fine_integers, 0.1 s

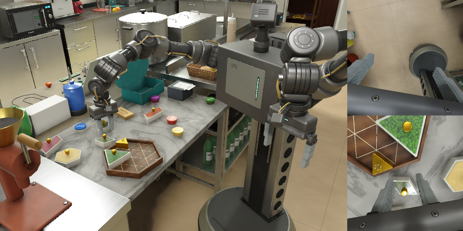R 669 -258 122, 0 0 -100, 99 15 0, 40. L 420 440 313, 0 0 -100, 0 -100 0, 110. Base. Camera 1021 830 789, -47 -74 -48, -84 55 -2
66937,-25797,12162,20505,23772,60,3980,42022,43955,31318,-31411,8,11,11000,0,0,0

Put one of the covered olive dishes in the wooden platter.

66392,-30240,11473,21807,22566,64,3980,41991,44066,31288,-31413,7,2,11000,-20,0,6
